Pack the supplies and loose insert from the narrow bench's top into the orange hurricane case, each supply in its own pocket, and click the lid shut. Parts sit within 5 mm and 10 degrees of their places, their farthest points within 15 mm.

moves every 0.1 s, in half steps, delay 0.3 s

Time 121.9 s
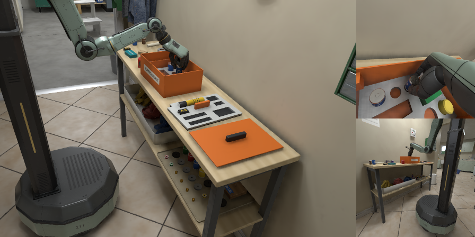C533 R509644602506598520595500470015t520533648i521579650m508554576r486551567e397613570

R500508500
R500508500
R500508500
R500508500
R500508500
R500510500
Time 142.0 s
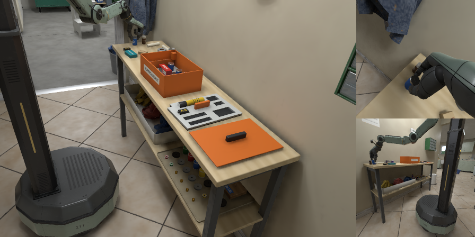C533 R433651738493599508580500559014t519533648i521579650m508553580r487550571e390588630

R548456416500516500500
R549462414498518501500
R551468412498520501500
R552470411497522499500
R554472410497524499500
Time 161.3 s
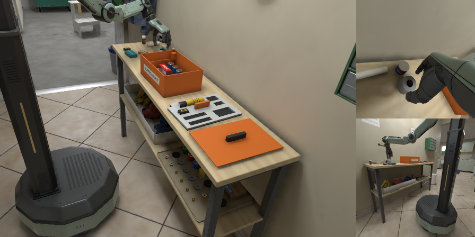C533 R482645691500600500592500460044t519513649i519599650m508553590r487549579e408584626

R503540501t500504500i500498500
R500530500t501509500i501493500m500500498r500500498
R499518498t500501500i500498500m499500500r500500501
Rr500500501
Rm500500501
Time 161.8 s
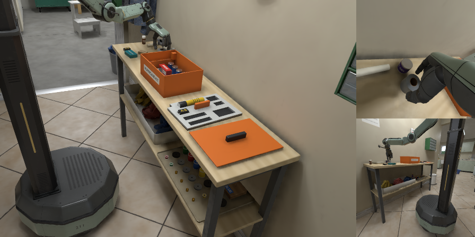C533 R482652692500600500592500461042t519514649i519599650m508553590r487549579e408583627

Rt500501500i500498500
Rt500506500i500493500
Rt500510500i500490500
Rt500505500i500495500
Rt500501500
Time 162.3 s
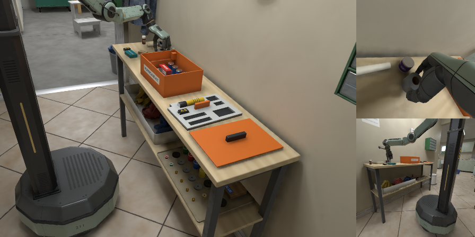C533 R482654692500600500592500461038t519517649i519595650m508553590r487549580e408583627

Rt501507499i501491499m500500498r500500498
Rt501514497i502484497m500499496r500500496
Rt501517497i502483497
Rt501518497i502482497m500500496r500500496
Rm500500496r500500497
Rm500500496r500500497
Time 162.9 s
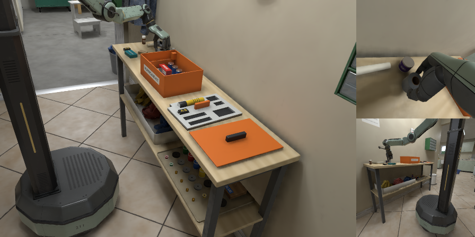C533 R482654692500600500592500461031t519521649i519590650m508553588r487549578e408583627

Rt502518497m500500496r500500497
hold
R500494500m500500496r500501497
R501466497
R499436491m500501497r500501497
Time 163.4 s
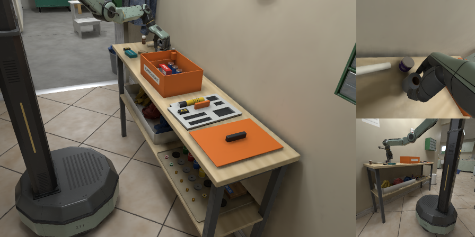C533 R482654692500600500592500461030t519521649i519589650m508552581r487549573e408583627

R500422478
R500420467m500501498r500501498
R500426452
R500434438
R500444423498502501500m500501500r500501499
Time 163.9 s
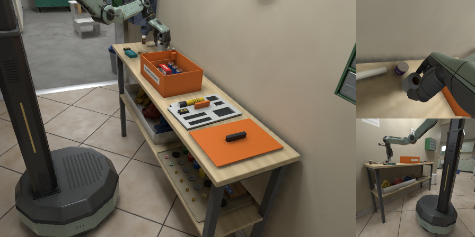C533 R482642690501600501592500461030t519521649i519589650m508553577r487550569e407586624

R500454412
R501464402
R502474396498502501500
R501484395
R500494393498502501500
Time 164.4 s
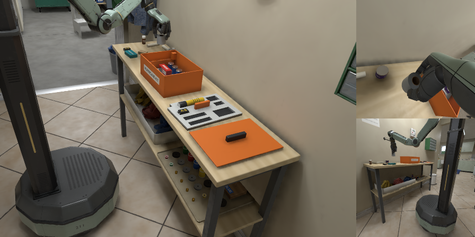C533 R482625671501600501592500460031t519521649i519589650m508554576r487551567e405596612

R500498393
R500500393
R501500395497502499500
R501500395
R501502395498502501500
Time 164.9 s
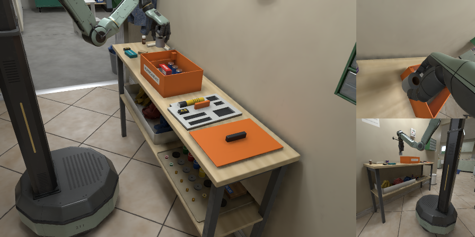C533 R481621642500600501591500459031t519521649i519589650m508554576r487551567e401606595

R501506395
R500518400
R498538408499502498500
R499562429
R500584460
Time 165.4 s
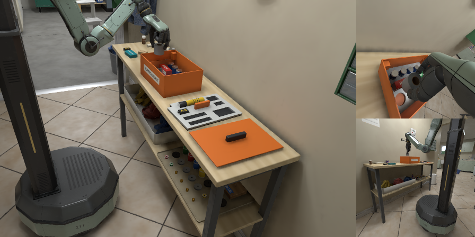C533 R481621613500600501591500458031t519521649i519589650m508554576r487551567e394613579

R499590484
R499578498
R499552503
R499524503
hold
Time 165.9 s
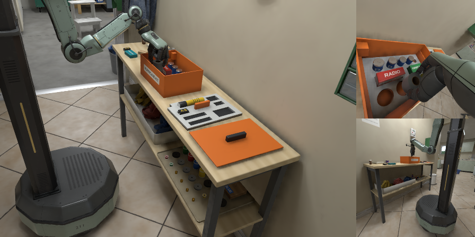C533 R480639597500600501591500458031t519521649i519589650m508554576r487551567e381616568

hold
R500498500
Rt503518497
hold
hold
R500502500
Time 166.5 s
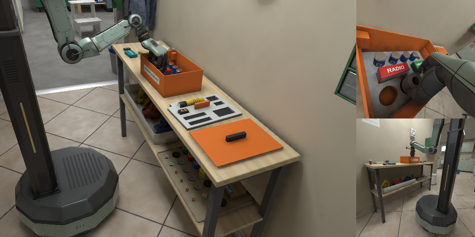C533 R480646597501600500590500457031t519521649i519589650m508554576r487551567e379617567

R501506502
R501508502498500501500
R501508502
R501510502
R500510500
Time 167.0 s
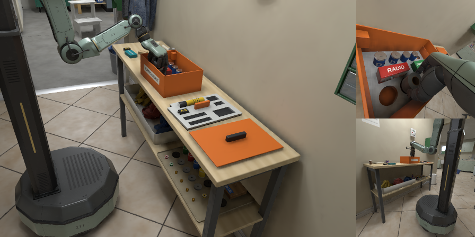C533 R480647597501600500590500457031t520521649i519589650m508554576r487551567e379617567

R499508498
R499508498
R500510500
R500508500
R500508500
